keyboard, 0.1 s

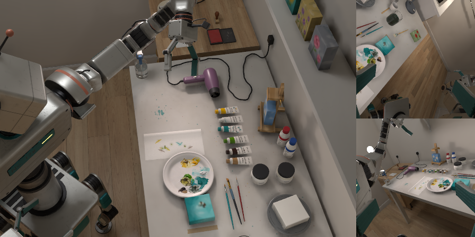R -400 1227 515, 60 21 77, 77 10 -63, 144. L -3 1104 988, -4 58 -82, -60 -67 -44, 144. Camera 1586, -1 81 58, 100 1 0

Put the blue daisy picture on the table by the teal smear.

L> d13 f9 k1 l1
